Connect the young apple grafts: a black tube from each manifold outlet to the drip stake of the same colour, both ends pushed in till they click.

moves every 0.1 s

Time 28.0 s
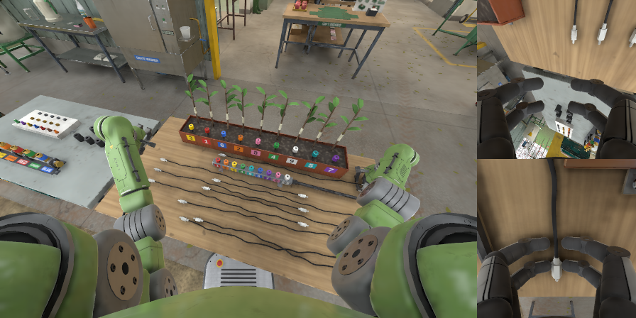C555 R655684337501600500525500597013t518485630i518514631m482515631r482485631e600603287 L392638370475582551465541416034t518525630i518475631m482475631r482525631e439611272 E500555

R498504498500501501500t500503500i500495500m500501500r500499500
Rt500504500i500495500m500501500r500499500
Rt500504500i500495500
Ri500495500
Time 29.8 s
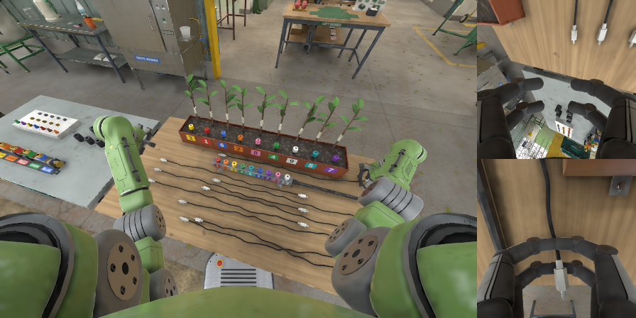C555 R655678337500600500526500597000t519495628i518504629m482505627r482494626e599601286 L391638370475582551465541416034t518525630i518475631m482475631r482525631e438611272 E500555

Rt500514491i500476482m500482488r500517489
Rt500511494i500480487m500487492r500513493
R499498499t500511493i500481487r500512493
R500492499t500505495i500488491m500494495r500507496e499501500
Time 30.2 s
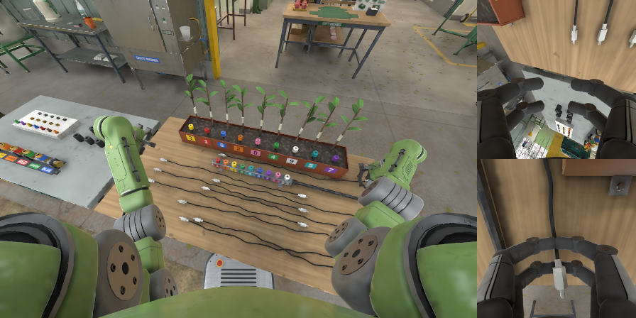C555 R655678337500600500526500597000t519494630i518504631m482505628r482494627e599601286 L391638370475582551465541416034t518525630i518475631m482475631r482525631e438611272 E500555

R502486498t500494499i500503497m500505500r500495501e500503499 Le500500501
R506482497t500487501i500515500m500514503r500487503
R509480497t500486502i500517501m500514503r500486504
R512479496500499500500i500514501
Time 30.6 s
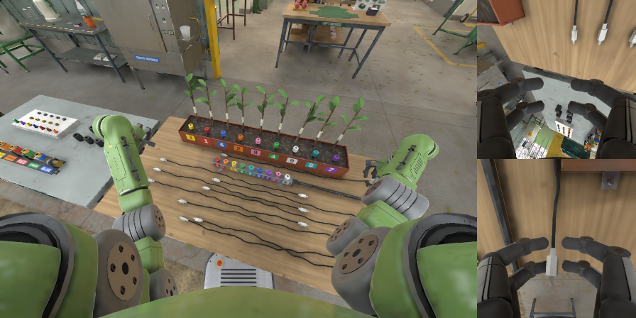C555 R658670336500600500526500597020t519481631i518517630m482517630r482483630e600599285 L391638370475582551465541416034t518525630i518475631m482475631r482525631e438610272 E500555

R512479496t500497500i500506500r500495501
R512481496
R511483496
R508486496
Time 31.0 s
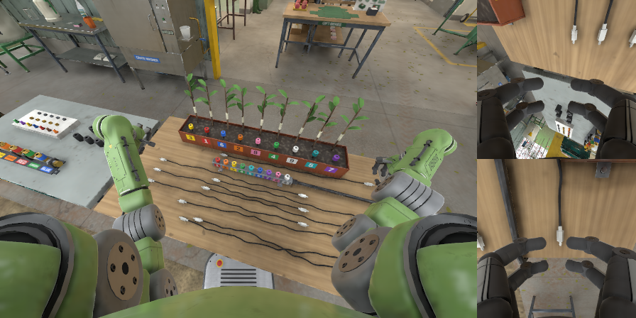C555 R663663335500600500525500597025t519480630i518521630m482520631r482480631e603594286 L391638370475582551465541416034t518525630i518475631m482475631r482525631e438610272 E500555

R506488497
R503493498
hold
R499499499
hold
R498500499
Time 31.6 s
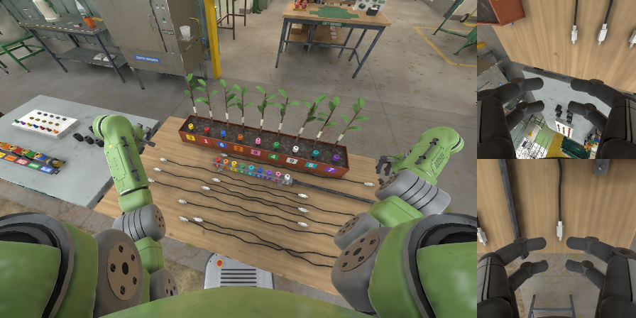C555 R664660334500600500525500597025t519480630i518521630m482520631r482480631e605592286 L391638370475582551465541416034t518525630i518475631m482475631r482525631e438610272 E500555

R495507501500500499500
R491516504
R487524506
R486527507
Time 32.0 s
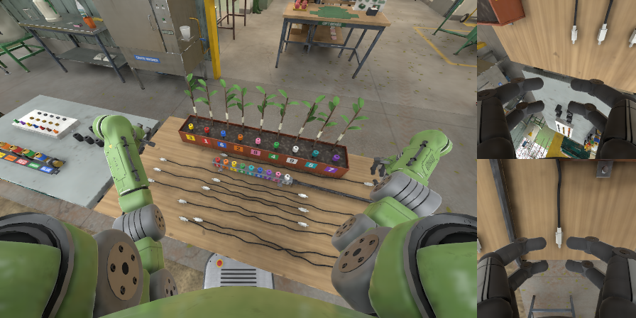C555 R662667336500600500525500597025t519480630i518521630m482520631r482480631e603595286 L391637370475582551465541416034t518525630i518475631m482475631r482525631e438610272 E500555

R489528506
R492527503
R495524501
R498520500
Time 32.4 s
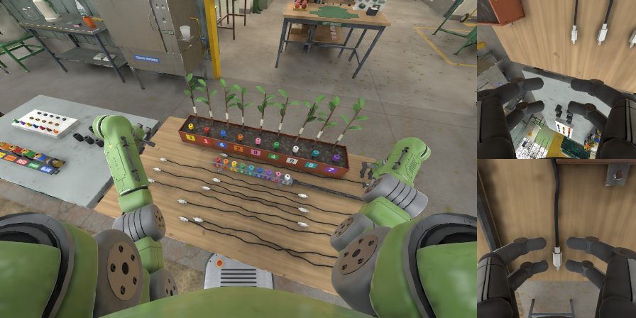C555 R658678338500600500525500597025t519480630i518521630m482520631r482480631e602600288 L391638370475582551465541416034t518525630i518475631m482475631r482525631e438610272 E500555

R500516500
R500513499
R499508499
R499504499
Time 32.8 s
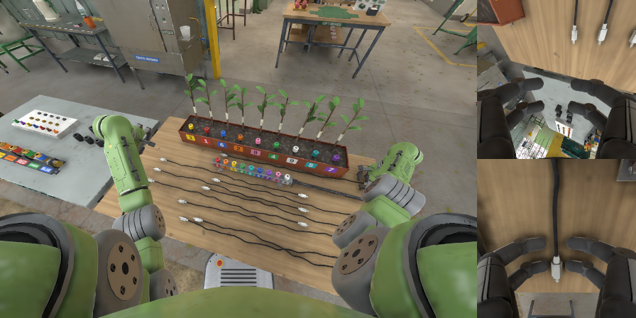C555 R659684338500600500525500597025t519480630i518520630m482520630r482480630e603601288 L391638370475582551465541416034t518525630i518475631m482475631r482525631e438610272 E500555

hold
Ri500499501
Rt500500501
Rt500505501i500496501m500496501r500504501
Ri500496501
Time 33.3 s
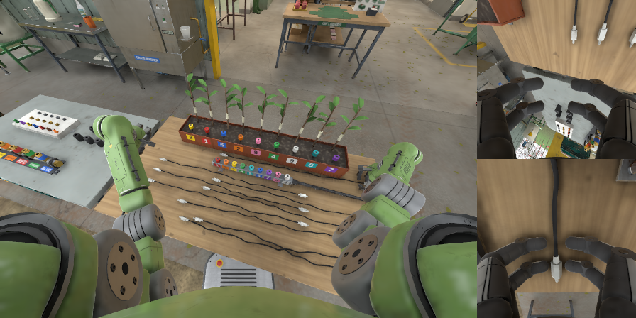C555 R659684339501600500525500597020t519482630i518519630m482518630r482481630e603601289 L392638370475582551465541416034t518525630i518475631m482475631r482525631e439610272 E500555

Ri500495500m500495500r500505500
Rt500503500i500495500m500495500r500505500
Ri500495500m500495500r500505500
Ri500496500m500500501r500500501
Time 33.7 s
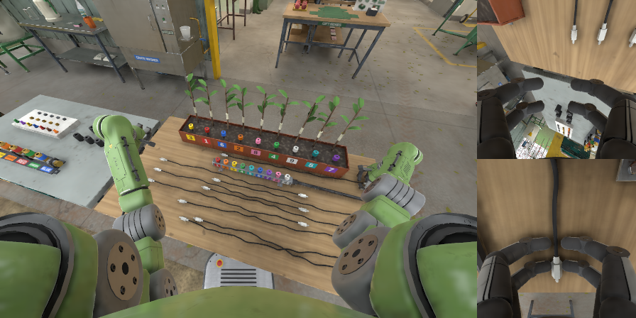C555 R659684339501600500525499597011t519486630i518513630m482514631r482485630e603601289 L392638370475582551465541416034t518525630i518475631m482475631r482525631e439610272 E500555

Rt500503500i500496500m500501500
Ri500496500r500499500
Rt500503500i500496500
Rt500503501i500496501
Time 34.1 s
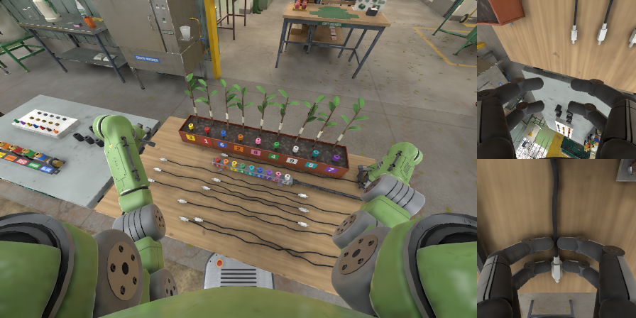C555 R659684339501600500525500597003t519489630i518509630m482515630r482485630e603602289 L392638370475582551465541416034t518525630i518475631m482475631r482525631e438610272 E500555

Rt500503501i500496501
Rt500503501i500496501
Rt500503501i500495501
Rt500503500i500495500
Rt500499500i500499499
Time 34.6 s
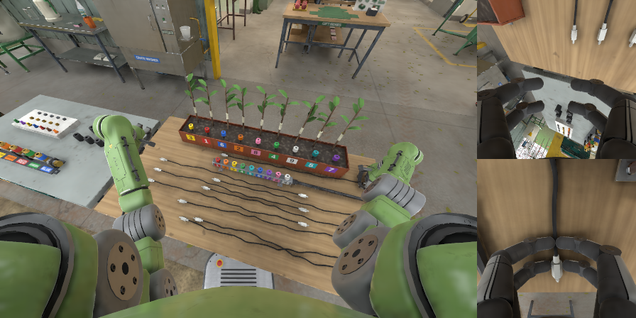C555 R659683339501600501525499597000t519491631i518507631m482516630r482484630e603601289 L392638370475582551465541416034t518525630i518475631m482475631r482525631e439610272 E500555

Rt500510493i500484489m500484491r500516491
Rt500519484i500472474m500471478r500529478
Rt500525478i500465464m500465468r500535468
R498499498r500532472
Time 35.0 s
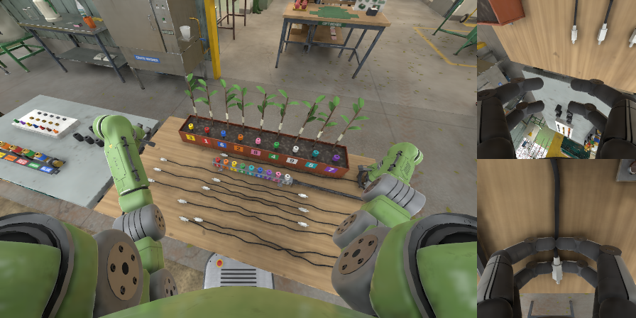C555 R659684339500600500525499597000t519492629i518507629m482512628r482488627e603601289 L391638370475582551465541416034t518525630i518475631m482475631r482525631e438610272 E500555

R498492498t499523480i500465466m500467471r500532473
R499484498t499523481
R499479499m500468472
R499483498
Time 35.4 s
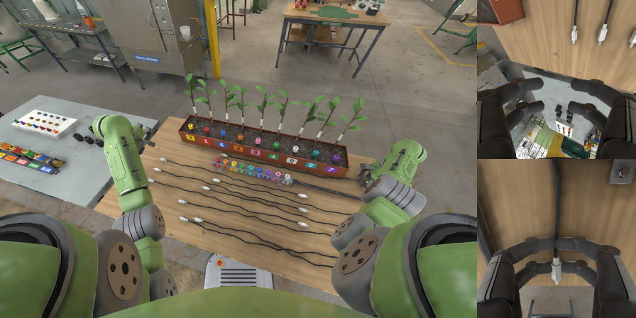C555 R658679338500600500525500597000t519493630i518506630m482511628r482488627e601600287 L391637370475582551465541416034t518525630i518475631m482475631r482525631e438610272 E500555

Rt500523479i500465464
R499497499r500533473
Rt499523478
Rm500467472
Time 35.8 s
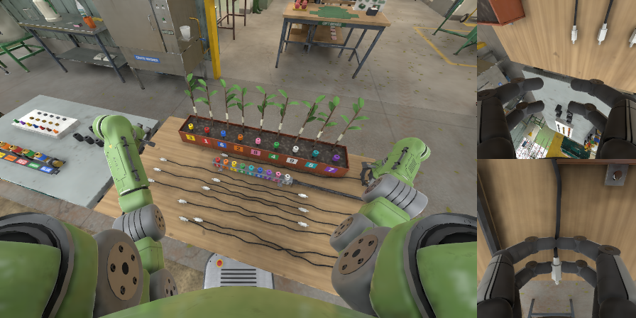C555 R658677338500600500525500597000t519493630i518506630m482511628r482488627e601600287 L391638370475582551465541416034t518525630i518475631m482475631r482525631e438610272 E500555

hold
R498491497t501524479 L504502500500501498500
R495478493t501524480i500465466 L511507501500502495500
R487468494504500503500 L518511502500502493500
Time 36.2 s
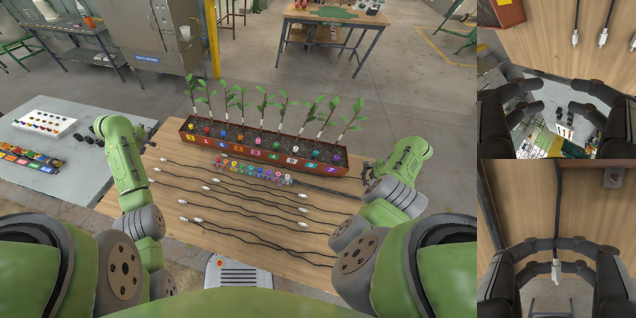C555 R658673337500600500525500597000t518492630i518506630m482511628r482488627e600599286 L394639370478583551465542416034t518525630i518475631m482475631r482525631e438610272 E500555

R475465500509501507500t500525479i500465465 L522513502499503491500
R466468507513501510500t500524478i500465463 L525513502499503490500
R462475513514500512500t500524477i500464462 L527514501499503489500
R460481515515499513500r500533472 L529515501499504488500
